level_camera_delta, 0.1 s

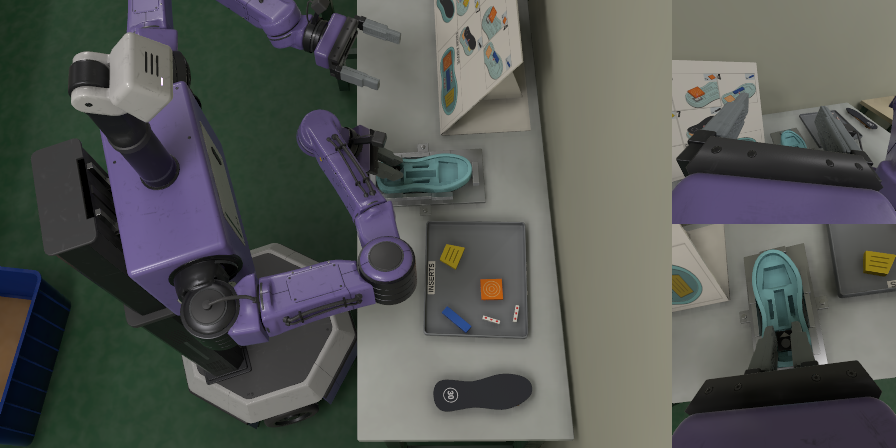R -67 1404 701, 64 77 -1, -1 0 -100, 23. L -70 1190 822, 91 11 -40, -41 4 -91, 94. Base. Camera 2267, -12 92 38, 99 13 0

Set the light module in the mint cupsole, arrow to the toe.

R499509501500499500496 L500500500 B500500500
